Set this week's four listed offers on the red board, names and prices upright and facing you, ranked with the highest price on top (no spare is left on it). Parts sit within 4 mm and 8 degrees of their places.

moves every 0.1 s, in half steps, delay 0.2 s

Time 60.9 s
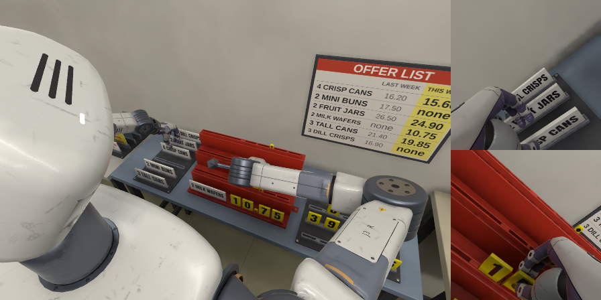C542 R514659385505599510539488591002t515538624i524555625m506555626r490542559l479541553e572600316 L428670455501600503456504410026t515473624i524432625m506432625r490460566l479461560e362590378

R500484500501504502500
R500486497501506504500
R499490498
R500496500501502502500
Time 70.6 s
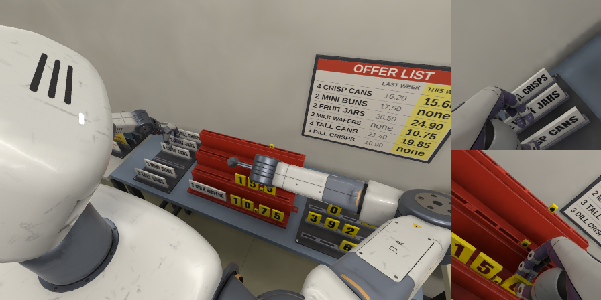C542 R528658379502600504544495590003t515538625i524555626m506555626r490541560l479540554e582597305 L428670455501600503456504410026t515473624i524432625m506432625r490460566l479461560e362589379

hold
R499500498t500503499i500499499m500498499
Rt501500500i500500501m500499500
R499496498t500498500i500502500m500502500
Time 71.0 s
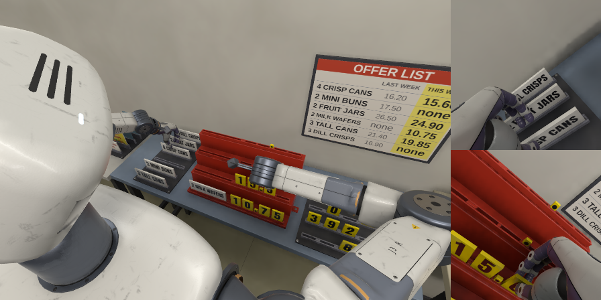C542 R528659379502600504544495590003t515538625i524555626m506555626r490541560l479540554e581598305 L428670455501600503456504410026t515473624i524432625m506432625r490460566l479461560e362589379

R499488496t500496500i500504500m500505500
R499474493t500490500i500512500m500511500r500500502l500500501
R502462490t500489500i500511500m500511500r500500503
R521466485t500492500m500507500r500500503l500500502
